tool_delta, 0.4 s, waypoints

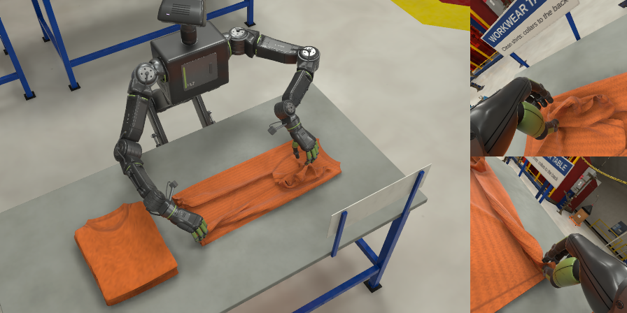R -150 1686 1039, 30 95 -11, 89 -32 -33, 0, tips 16 43 122, 22 58 125, 4 55 123, -13 52 122, -28 54 110. L 250 1615 1336, 4 100 -7, -75 8 66, 32, tips 15 -23 124, 21 -70 125, 4 -71 125, -12 -71 122, -28 -74 109. Base. Camera 1721, -1 77 64, 100 1 0

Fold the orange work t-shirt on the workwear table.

R499500500t501513494i499488496m500499499r500500500l500500500 L523477515492497480511t500506500i500494500m500494500r500495500l500495500 B500500500
